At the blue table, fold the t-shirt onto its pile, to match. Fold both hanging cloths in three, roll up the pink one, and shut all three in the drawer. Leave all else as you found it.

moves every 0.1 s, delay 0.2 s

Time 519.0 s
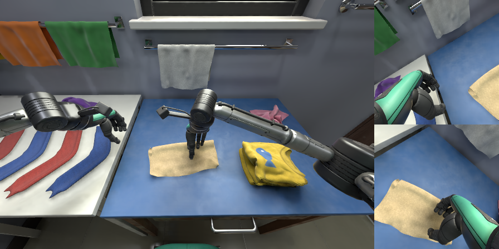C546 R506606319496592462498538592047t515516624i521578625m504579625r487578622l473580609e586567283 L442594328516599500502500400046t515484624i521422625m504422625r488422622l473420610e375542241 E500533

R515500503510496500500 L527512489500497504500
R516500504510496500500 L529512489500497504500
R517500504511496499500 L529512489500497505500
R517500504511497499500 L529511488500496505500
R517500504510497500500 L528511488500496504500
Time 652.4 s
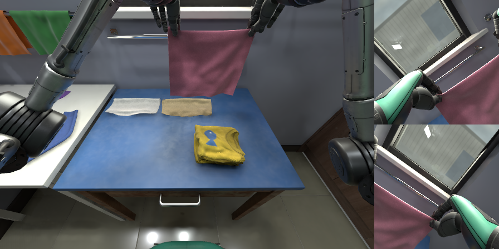C547 R547524364493586550498450586000t518537624i522551626m508549626r488547622l472549609e593561283 L493524364507587549496550413000t514460625i521447626m505447626r487452622l472451609e430547293 E500533

B483557499
B484554499
B486550500
B487545499
B488539499
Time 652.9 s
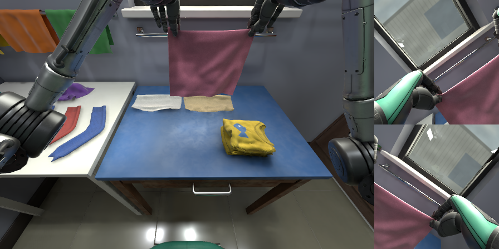C547 R547524364494586550498450586000t518537624i522551626m508549626r488547622l472549609e590561283 L493524364507587549496550413000t514460625i521447626m505447626r487452622l472451609e427547292 E500533

B490533500
B492527500
B495519500
L502500501500500500500 B497512500
hold
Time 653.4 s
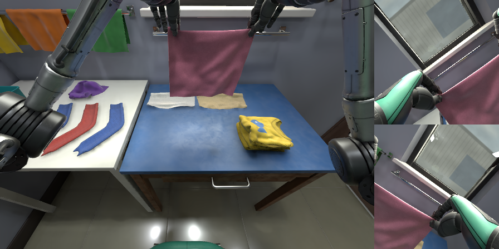C547 R547524364494586550498450586000t518537624i522551626m508549626r488547622l472549609e591561283 L493524364507587550496550413000t514460625i521447626m505447626r487452622l472451609e429547293 E500533

hold
hold
hold
hold
hold
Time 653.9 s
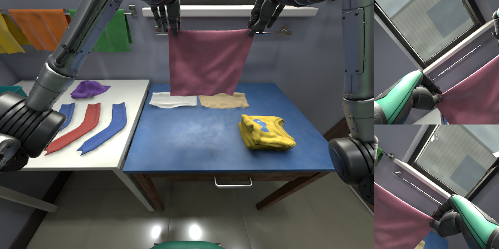C547 R547524364493586550498450586000t518537624i522551626m508549626r488547622l472549609e589561282 L493524364507587550496550413000t514460625i521447626m505447626r487452622l472451609e427547292 E500533

hold
hold
hold
hold
hold
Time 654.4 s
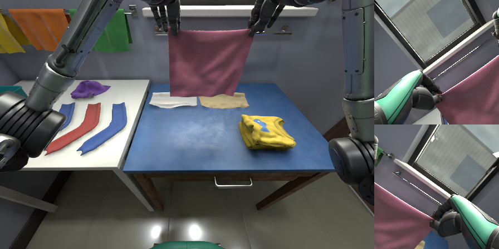C547 R547524364494586550498450586000t518537624i522551626m508549626r488547622l472549609e590561282 L493524364507587550496550413000t514460625i521447626m505447626r487452622l472451609e427547292 E500533

hold
hold
hold
hold
hold
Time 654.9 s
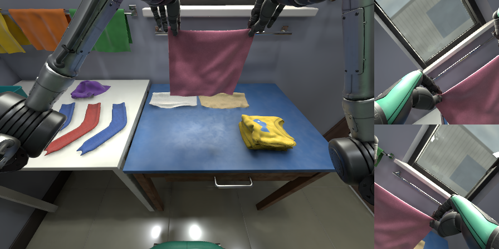C547 R547524364494586550498450586000t518537624i522551626m508549626r488547622l472549609e590561282 L493524364507587550496550413000t514460625i521447626m505447626r487452622l472451609e427547292 E500533

hold
hold
hold
hold
hold
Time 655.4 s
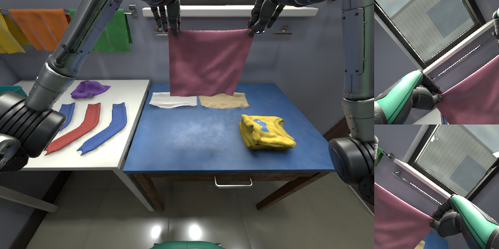C547 R547524364494586550498450586000t518537624i522551626m508549626r488547622l472549609e590561282 L493524364507587550496550413000t514460625i521447626m505447626r487452622l472451609e427547292 E500533

hold
hold
hold
hold
R489507505 L489507505
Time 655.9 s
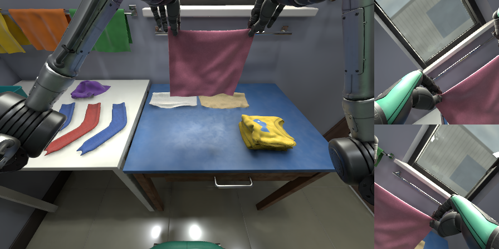C547 R547524364494586550498450586000t518537624i522551626m508549626r488547622l472549609e590561282 L493524364507587550496550413000t514460625i521447626m505447626r487452622l472451609e427547292 E500533

R478515511 L478515511
R472520515 L472520514
R473519515500499500500 L473519514
R477519513 L477519512
R480519511 L480519511500499500500
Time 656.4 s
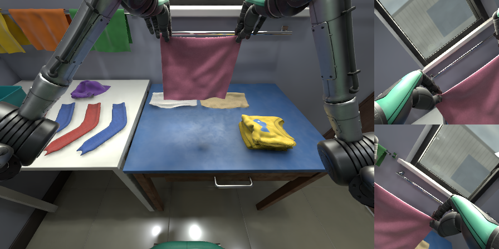C547 R539530368493586550498450587000t518537624i522551626m508549626r488547622l472549609e586563283 L485530369507587549496550413000t514460625i521447626m505447626r487452622l472451609e423551290 E500533

R483519511 L483519510
R485519511 L485519510
R490520510 L489519510
R494519508 L493519509
R497519508500500500500 L497520508
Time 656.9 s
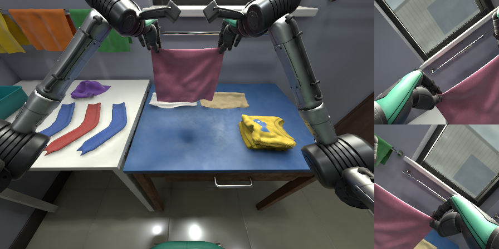C547 R530540375493587550497450587000t518537624i522551626m508549626r488547622l472549609e580567284 L476540374507587549497550413000t514460625i521447626m505447626r487452622l472451609e416557286 E500533

R499520508499500500500 L500520508
R500520508 L500521508499500500500e499505497
R501521508499500500500 L500520508
R501521507498500500500 L500520507498500499500
R500519505 L501520505
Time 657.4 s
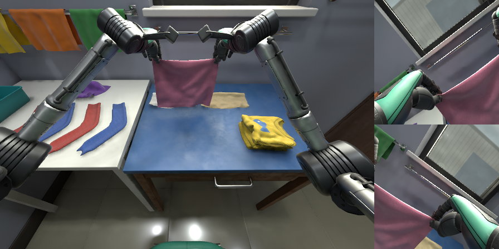C547 R529550379493587549497451587000t518537624i522551626m508549626r488547622l472549609e579571283 L474550379506587549497549413000t514460625i521447626m505447626r487452622l472451609e415561284 E500533

R500518504499500500500 L500518504499500500500
R500517502 L500517502
R500515499 L500515499
R500514495 L500513495
R500512490 L500511490
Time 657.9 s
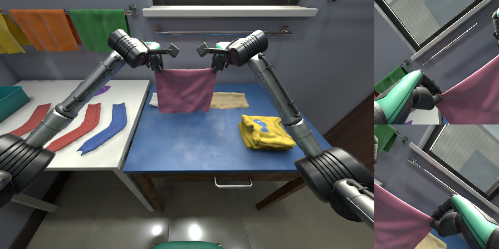C547 R529560381493588547497453588000t518536624i522551626m508549626r488547622l472549609e579574281 L474560381507588547497547412000t514460625i521447626m505447626r487452622l472451609e415564282 E500533

R500511486 L500511487
R500511484e510508491 L500511484
R500511484 L500512483499500500500
R501513483 L499514483e490506490
R500514482 L500514483e490505489
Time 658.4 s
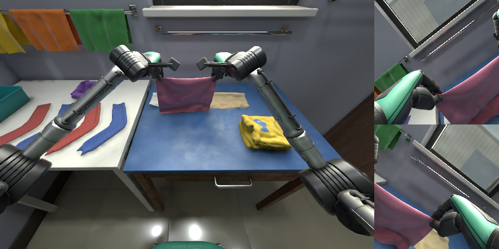C547 R529566376493588547497453588000t518536624i522551626m508549626r488547622l472549609e582578276 L475566375507588547497548412000t514460625i521447626m505447626r487452622l472451609e413568279 E500533

R500515480 L500516480
R500517479 L500517478
R501518478 L500518477
R500518477 L500518477
R500518476 L500518476
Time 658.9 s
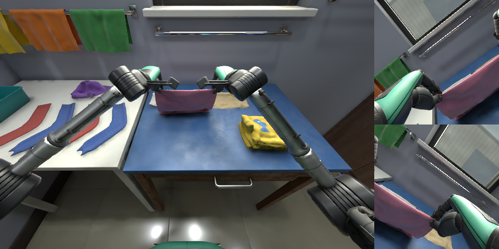C547 R529574366493588547497453588000t518536624i522551626m508549626r488547622l472549609e586584269 L474574366507588547497547412000t514460625i521447626m505447626r487452622l472451609e407573273 E500533

R500518475 L500518475
R500518475 L500518475
R500517475 L500518475
R500517476 L500517476e489504485
R500516477 L500516477e490503486
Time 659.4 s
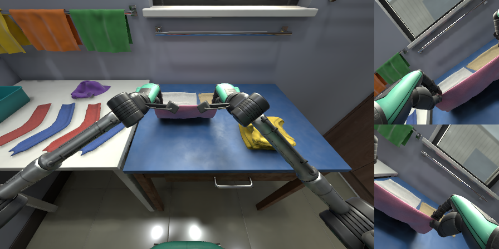C547 R529583354493588547497453588000t518536624i522551626m508549626r488547622l472549609e591590259 L474583354507588547497547412000t514460625i521447626m505447626r487452622l472451609e403577264 E500533

R500515479 L500515479e491503486
R500514480 L500515479e493504486
R500514479 L500514479e493503486
R500515479 L500514479e493503486
R501513480 L500513480e494502487
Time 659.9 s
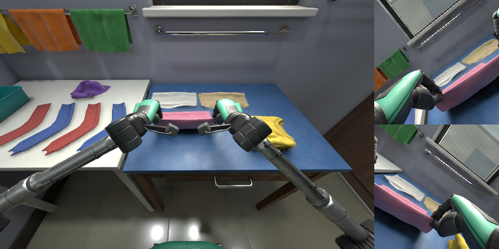C547 R529591342492588547497453588000t518536624i522551626m508549626r488547622l472549609e595593248 L474591342507588547497547412000t514460625i521447626m505447626r487452622l472451609e398579257 E500533

R500513480 L500514480
R500513480e508499485 L500513481
R500513481500500499500 L500513481
R500512481 L500513481
R500512481 L499512481
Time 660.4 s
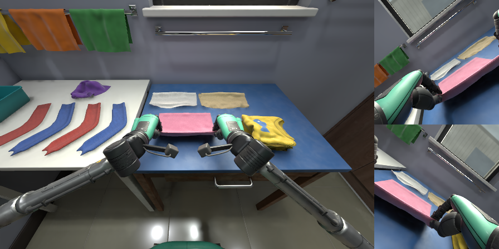C547 R529598333492588547497453588000t518536624i522551626m508549626r488547622l472549609e599594239 L474598333507588547497547412000t514460625i521447626m505447626r487452622l472451609e395580250 E500533

R500512481 L500511481
R500512482 L500511481
R500511482 L500511482
R500510483 L500510483
R500506489 L500506489
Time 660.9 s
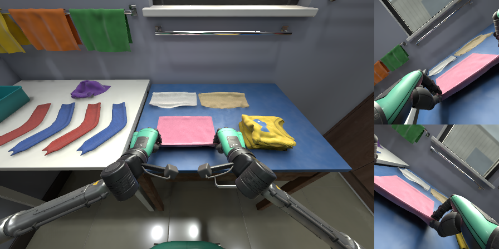C547 R529604323493588547497453588000t518536624i522551626m508549626r488547622l472549609e601593231 L474604322506588547497547412000t514460625i521447626m505447626r487452622l472451609e393581243 E500533

hold
R500500500
hold
L500500500
hold
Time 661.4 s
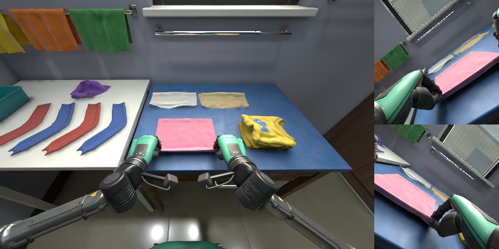C547 R529607319493588547497453588000t518536624i522551626m508549626r488547622l472549609e603593226 L474607319506588547497547412000t514460625i521447626m505447626r487452622l472451609e392582240 E500533

R500499501497500500500 L500499501497499499500
R500497503492501500500 L500497503492499500500
R500496504487501500500 L500496505488499500500e504497516
R499495505486501500500 L500495505486499501500
R499495505486500499500 L500496505485499501500
R499496505486500499500 L501496505485500500500
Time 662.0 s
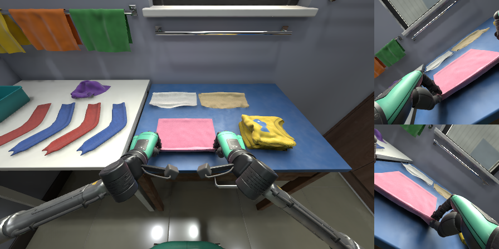C547 R529606320493593536498464593000t518536624i522550626m508549626r488547622l472549609e601594231 L474606320506593536498536407000t514460625i521447626m505447626r487452622l472451609e393582244 E500533

R500497505485500500500e489500526 L501497505486500500500
R499498505485500500500 L500497505486500500500
R499498506485500500500 L500499506485500501500
R500499506485500500500 L500498507485500500500
R500499507485500500500 L500499507485500500500
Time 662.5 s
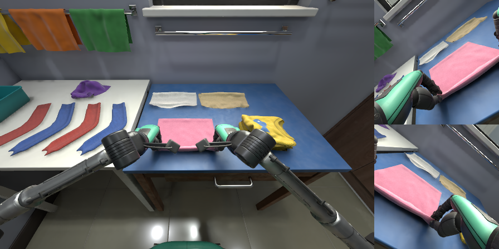C547 R529605321494599514498486599000t518536624i522550626m508549626r488547622l472549609e595595243 L475605321505599514498514401000t514460625i521447626m505447626r487452622l472451609e397581252 E500533

R500500507485500500500 L500499507485500501500
R500500507485500499500 L500500507485500501500
R500501507485500499500 L500500507485500500500
R499500507485500500500 L500501507485500500500
R500501507485500500500 L500501508486500501500
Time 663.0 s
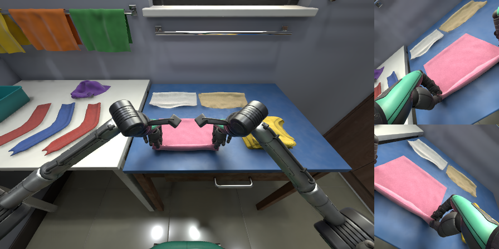C547 R528605324495599485498515599000t518536624i522550626m508549626r488547622l472549609e588594254 L475605324505599485498485401000t514460625i521447626m505447626r487452622l472451609e404581261 E500533

R500501507485500500500 L500501508486500501500
R500502507486500500500e490490520 L500501507486500500500
R499502507486500500500e495486520 L500502507486500500500e512493515
R500502507486500499500e499483520 L500502507486500500500e511490516
R500502507487500500500e499482519 L500502507487500501500e509487516
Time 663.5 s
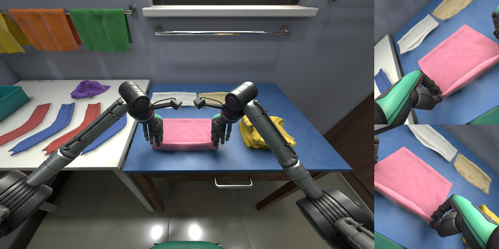C547 R528605327495591460498540592000t518536624i522550626m508549625r488547622l472549609e581591265 L475605327505592460498460408000t514460625i521447626m505447626r487452622l472451609e411580269 E500533

R500504507487500500500e500483518 L500504506487500500500e507485516
R500504507487500500500e499483517 L500505507487500500500e506484515
R500505507487500500500e497483516 L499505507487500500500e508484515
R499505506488500500500e496483515 L500505507488500501500e509484514
R499506506488500500500e495483515 L500505507488499501500e512487513
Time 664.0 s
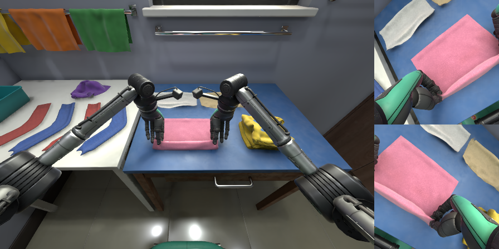C547 R528607329496581441499559581000t518536624i522550626m508549625r488547622l472549609e580582274 L475607329504581441498441419000t514460625i521447626m505447626r487452622l472451609e415573277 E500533

R500504505491500500500e495487512 L500505505491499500500e511493509
R500502503e497493506 L500502503495500500500
R500500500499500500500
hold
L500500499
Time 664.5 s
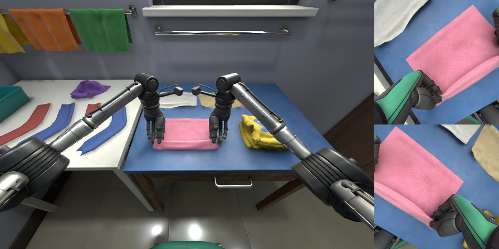C547 R528609331496569428499572569000t518536624i522550626m508548625r488547622l472549609e578575280 L475609331504569428499428431000t514460625i521447626m505447626r487452622l472451609e420568283 E500533

hold
hold
R500498501507500500500t502534483i496480490m497491495r500502500l500502500e510499497 L500498500507500500500t506466482i498520491m500510495r500498500l500498500
R499497501514500500500t499516493i498497498m497503498r500508500l498509501e520498494 L501497500513500500500t503485493i500505497m499498498r499489501l498492501
R499497500517500500500t498494499i500515500m498518500r500518500l499520501 L501497500517500499500t501510499i500488499m500485500r499477502l499481501
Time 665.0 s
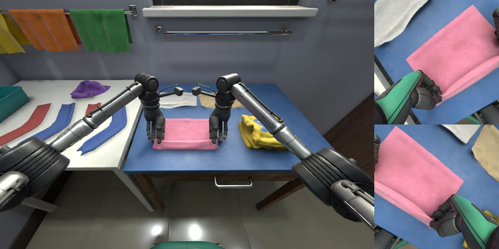C547 R528609331496569428499572569000t518536624i522550626m508548625r488547622l472549609e578575280 L475609331504569428499428431000t514460625i521447626m505447626r487452622l472451609e420568283 E500533

R500498500517500501500t498485500i499519500m500523500r500519500l500521500 L501498500517500499500t500519500i499482499m500481500r500479500l500480500
R500498501516500501500t498481501i499519499m500520500r500512500 L500499501517500499500t501522501i499482499m500484500r501486499
R500497501516500500500t499488501i499511499m500509500r500509500l501507499 L500498501517500500500t500512501i499489500m500493500r501495498l501492499
R500497501517500500500t500496500i500503499m500502500 L500498501517500500500t500503500i500497500m500499500
R500498501517500501500i500499500l501502500 L500498500516500500500m500501500
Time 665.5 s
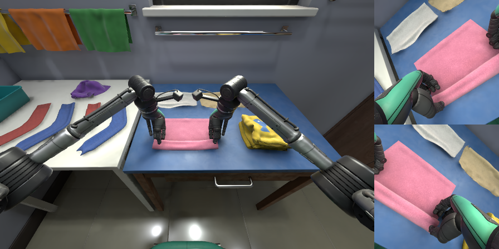C547 R528608333496586449498551586030t515525624i521570626m504570625r488567622l471571610e587576276 L475608333504586449499449414031t515476624i521431625m504429626r487429622l472430610e412570278 E500533

R500498501517500501500t500501500 L500498500516500499500i500501500
R500497501517501500500 L500497501517500499500
R501496501517501500500 L500497501517500499500
R501497501515500500500 L500497500515500500500
R500498500510500500500 L500498500510500500500
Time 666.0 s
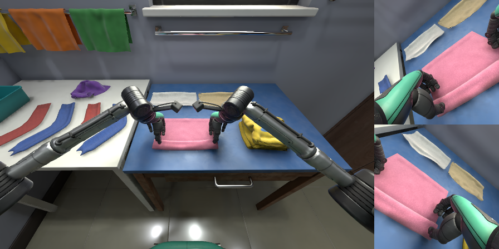C547 R528608335495598480499520598036t515521624i521572625m504573625r488572622l473575609e594578269 L475608335505598480498480402036t515479624i521428625m504428626r487428621l472426609e405571271 E500533

L500499501
R500500501
hold
R500500500
hold
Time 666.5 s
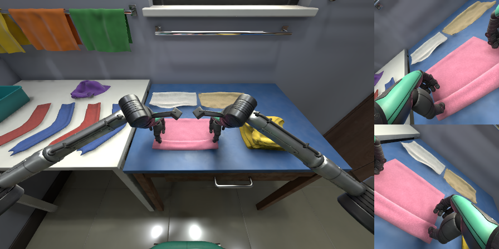C547 R528607335495600491499508600036t515522624i521572625m504573625r488572622l473575609e598579265 L475607335505599491498491400036t515479624i521428625m504428626r487428621l472426609e402572268 E500533

hold
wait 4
R497494498501500501500 L502494498501499499500
R495489496503501502500 L503489496503498498500
R494487495504501503500 L504488495504499498500
R494491494504501503500 L504491494504499497500e495497497
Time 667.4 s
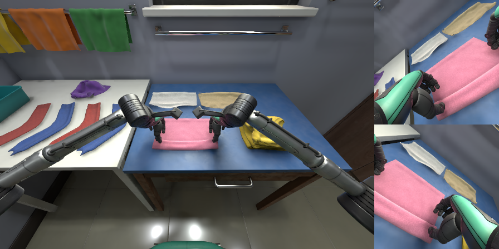C547 R527606335494600492499508600036t515522624i521572625m504573625r488572622l473575609e598579265 L476606335506600492499492400036t515479624i521428625m504428626r487428621l472426609e402572268 E500533

R494495492505501504500 L505495492505499496500
R494498490506501504500 L505498491506500495500
R494500488507500505500 L506500487507500495500
R493500487508500506500 L506501486507500494500
R494501486508500507500 L506502486507500494500
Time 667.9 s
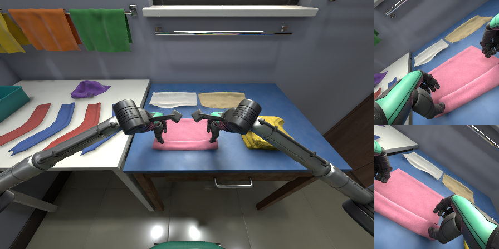C547 R524603332488599501500499600036t515522624i521572625m504573625r488572622l473575609e599580262 L478603332512599501500501400036t515479624i521428625m504428626r487428621l472426609e399572265 E500533

R495501486507499506500 L505502487507501494500
R496502489505499505500 L505501488506501495500
R497503491503499503500 L504502491504501496500
R498505494502500502500 L503505494
R499508496 L501508497
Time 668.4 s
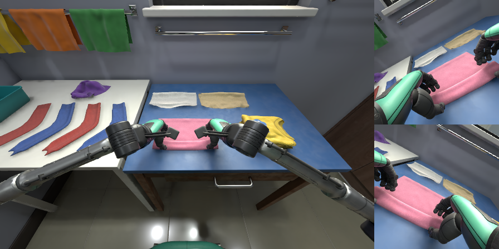C547 R521603326479597512500488599036t515522624i521572625m504573625r488572622l473575609e604582254 L481603326521597512500512401036t515479624i521428625m504428626r487428621l472426609e395574258 E500533

R499510498500500500500 L501510498
R499511499 L500511498
R500509499 L500509498
R500508498 L500507499
R500506498 L500506499
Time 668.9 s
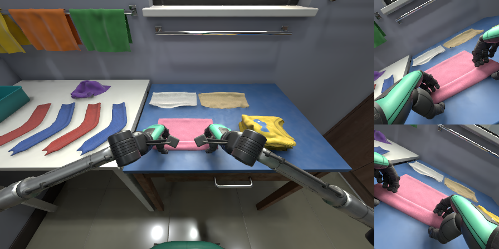C547 R520607324477596514500486599036t515522624i521572625m504573625r488572622l473575609e604583251 L482607324523596513500514401036t515479624i521428625m504428626r487428621l472426609e394575256 E500533

R500505499 L500506499
R500504500 L500505499
R500504500m500500501 L500503500
L500502500
Rr500501499
